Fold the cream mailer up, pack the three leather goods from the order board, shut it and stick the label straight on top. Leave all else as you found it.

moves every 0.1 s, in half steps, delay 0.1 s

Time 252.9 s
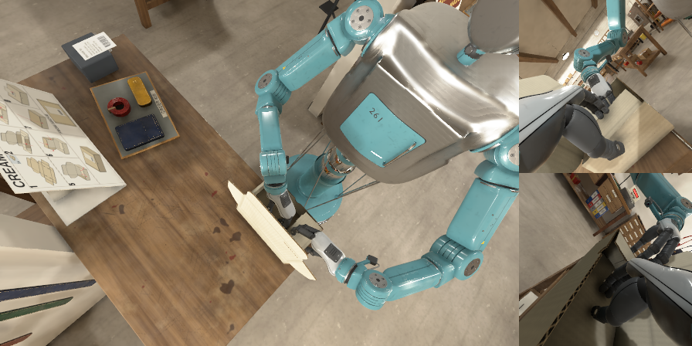C568 R547701285483597482564497423027t515526624i521568625m504568625e539665381 L565688265467593517561535429058t515489624i521416625m504417625e661657253

Ri502516502
hold
hold
L501510502487498493500t500494500i500506500m500506500
L499516504475496487500t500489500i500511500m500511500
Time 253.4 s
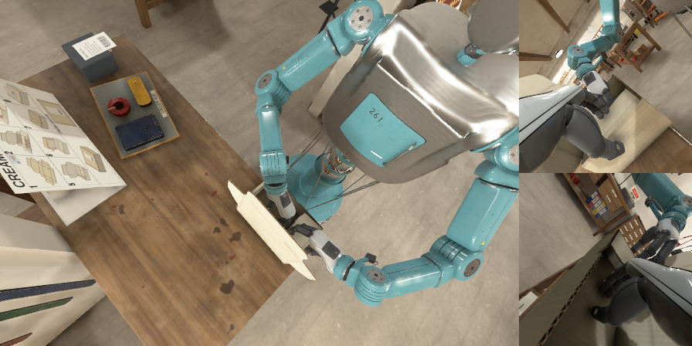C568 R547701285483597482564497423027t515526624i521568625m504568625e539665381 L565689265468593515560533427057t515489624i521416625m504417625e661657253

L499518503474496483500t500488500i500512500m500512500
L497518499478496482500t501494500i500503500m500501500
Ri501516502 L497518497482496483500t501496499
L499520496485496486500t501492498i500503499m500501499
L501520496488498489500t501493499
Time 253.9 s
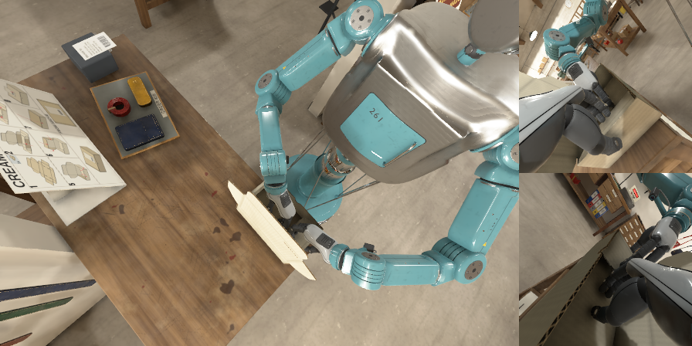C568 R547701285482597482564497423028t515526624i521569626m504568625e539665380 L565693265481598494566509425042t515482625i521424625m504424625e658654251

L501520496491498492500t500495500i500505500
L500518494496498493500i500504500m500502500
L502518493496500495500t500496500m500502500
L502520493497500497500t500495499i500503500m500503500
Ri502515502 L501520496497500497500
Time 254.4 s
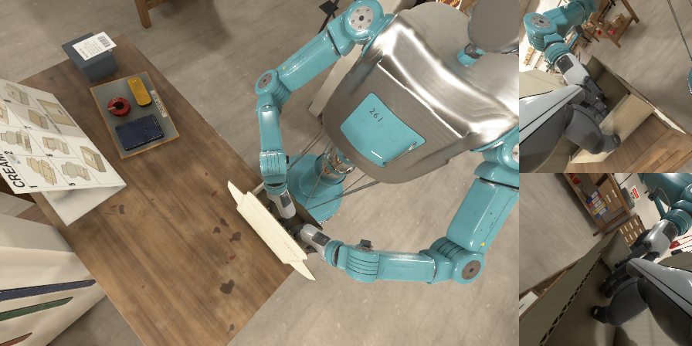C568 R547701285483597482564497423028t515526624i521569626m504568625e539665381 L566696264488598487567498426034t515477624i521428625m504428625e656653251

L499520496497500497500i500504500m500502500
L499520496497498497500t501496500i500504500m500502500
L499518498t501495500m500502500
L499512498t501493499i500504499m500503500
Lt501492499i500505499m500504500
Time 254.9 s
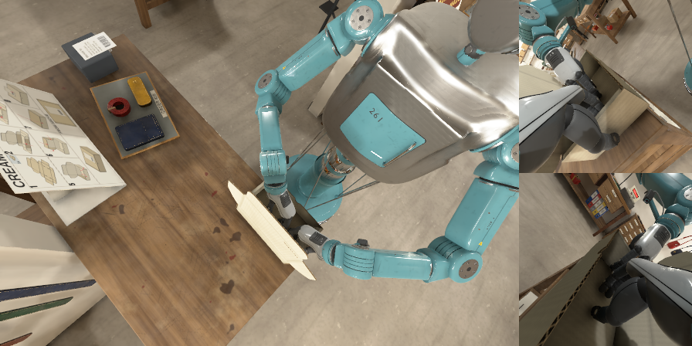C568 R547701285483597482564497423027t515526624i521568626m504568625e539665381 L566700264490598484568495427027t515474624i521432625m504431625e656654252

L497508499t501490498i500506499
Lt500492498i500505499
Lt500494499i500503500
Lt500492498i500504499
Ri501516501 L499506498t501485496i500508498m500504498
Lt501484496i500509498
L501506496502502499500t501483495i500510497m500505498
L503504495505502503500t501482495
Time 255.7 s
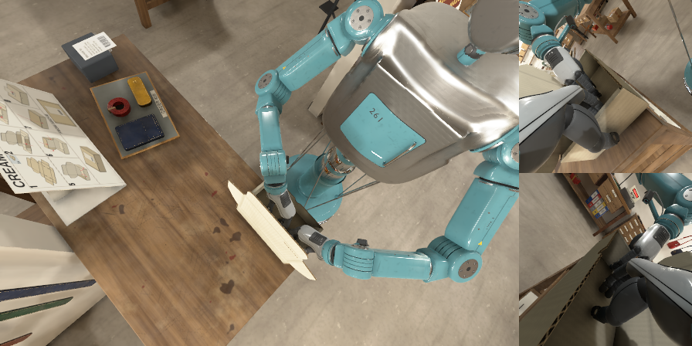C568 R547701285483597482564497423027t515526624i521568625m504568625e539665381 L566700264490598484568495427024t515473624i521433625m504434624e656654252

L503504495508502506500t501482495i499511497m500506499
Ri501515502 L505502494511502507500t501482494
Rt500499501 L506500492511502509500t502481494i499512497m500507498
L506498492511504509500t502481494i500514496m500508497
L506498492511504509500t502481494i500516495m500510496
